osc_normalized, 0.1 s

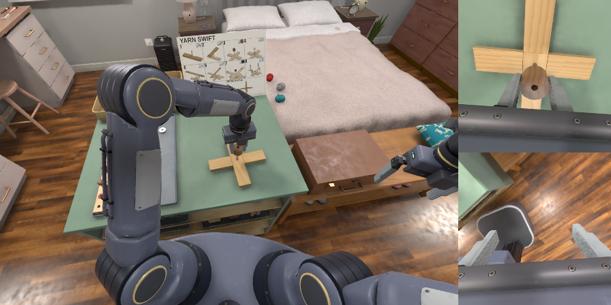R 287 -419 253, 0 0 -100, -30 -95 0, 110. L 483 7 94, 0 0 -100, 31 -95 0, 39. Base. Camera 44 5 693, 57 5 -82, 8 -100 0

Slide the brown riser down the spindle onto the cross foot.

[0.000, 0.000, 0.000, 0.000, 0.000, 0.000, -1.00, -0.001, 0.002, -0.032, 0.000, 0.000, 0.000, 0.47, 0.000, 0.000, 0.000]
